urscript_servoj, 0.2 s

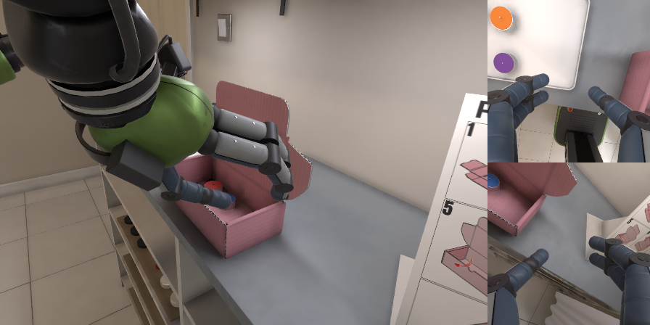R joints 5 -24 137 26 -96 37, 428 -200 173, 75 -5 -66, 44 -71 55, 50, tips 0 -34 145, 12 33 147, -12 33 146. L joints 14 -2 110 43 -97 86, 497 240 99, 26 1 -97, 10 -99 1, 49, tips 0 33 145, 12 -32 147, -12 -33 146. Torso joints 747. Base. Camera 277 -385 313, 56 71 -42, 80 -60 5
servoj([0.0809, -0.4206, 2.3936, 0.4535, -1.6731, 0.6507]) # right
rq_move(154) # right
set_thumb([0.000, -0.034, 0.145]) # right
set_index([0.012, 0.033, 0.147]) # right
set_middle([-0.012, 0.033, 0.146]) # right
servoj([0.2414, -0.0376, 1.9259, 0.7467, -1.6988, 1.5068]) # left
rq_move(157) # left
set_thumb([0.000, 0.033, 0.145]) # left
set_index([0.012, -0.032, 0.147]) # left
set_middle([-0.012, -0.033, 0.146]) # left
set_torso([0.747])
set_base([0.000, 0.000, 0.0000])

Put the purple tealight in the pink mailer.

servoj([0.0799, -0.4205, 2.3936, 0.4525, -1.6729, 0.6518]) # right
servoj([0.4094, 0.0509, 1.8178, 0.7516, -1.7924, 1.4230]) # left
rq_move(156) # left
set_base([0.000, 0.000, -0.0001])
